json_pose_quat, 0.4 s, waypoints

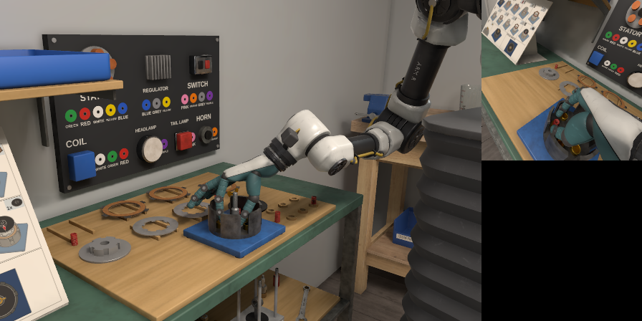R 375 -368 60, 34 13 -93, 64 -76 13, 55, tips 19 31 125, 21 63 126, 4 139 114, -16 134 108, -35 118 91. Base. Camera 834 285 405, -57 -78 -27, -81 59 1
{"arm": {"position": [0.375, -0.368, 0.060], "rotation": [0.002, 0.920, 0.347, 0.185], "gripper": 0.055, "thumb": [0.019, 0.031, 0.125], "index": [0.021, 0.063, 0.126], "middle": [0.004, 0.139, 0.114], "ring": [-0.016, 0.134, 0.108], "little": [-0.035, 0.118, 0.091]}, "base": [0.000, 0.000, 0.000]}

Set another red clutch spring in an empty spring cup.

{"arm": {"position": [0.369, -0.368, 0.132], "rotation": [0.000, 0.924, 0.335, 0.185], "thumb": [0.020, 0.031, 0.125], "index": [0.021, 0.064, 0.126], "little": [-0.034, 0.118, 0.091]}}
